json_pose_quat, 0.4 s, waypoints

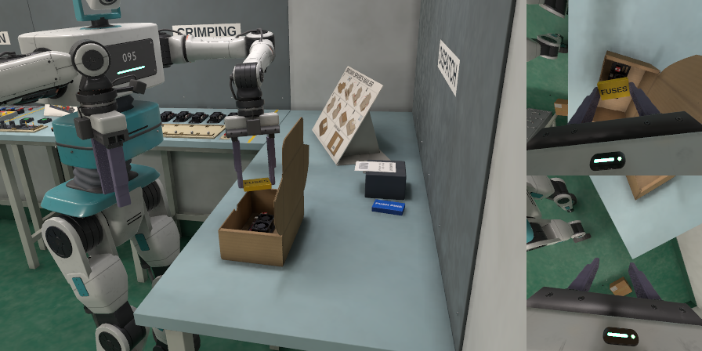R 339 -300 212, 0 0 -100, 90 -44 0, 70. L 474 30 124, 10 -14 -99, 82 58 0, 69. Base. Camera 970 -876 564, -43 82 -38, 89 45 -5
{"right": {"position": [0.339, -0.300, 0.212], "rotation": [0.001, 0.848, 0.531, 0.000], "gripper": 0.070}, "left": {"position": [0.474, 0.030, 0.124], "rotation": [0.076, 0.458, 0.885, -0.039], "gripper": 0.069}, "base": [0.000, 0.000, 0.000]}

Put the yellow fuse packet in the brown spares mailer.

{"right": {"position": [0.340, -0.300, 0.212]}, "left": {"position": [0.528, -0.090, 0.108], "rotation": [0.065, 0.637, 0.766, -0.053], "gripper": 0.065}}
